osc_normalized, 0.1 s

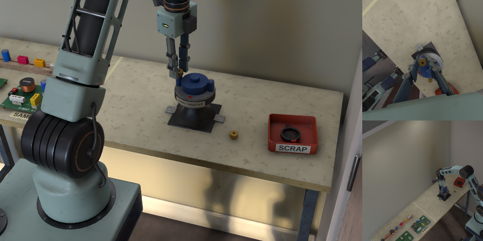R 566 -33 158, 0 0 -100, 94 -34 0, 30. Base. Camera -527 -402 944, 72 24 -64, 30 -95 -2

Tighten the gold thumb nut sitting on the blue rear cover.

[0.000, 0.000, 0.000, -0.001, 0.000, 0.353, 0.57, 0.000, 0.000, 0.000]
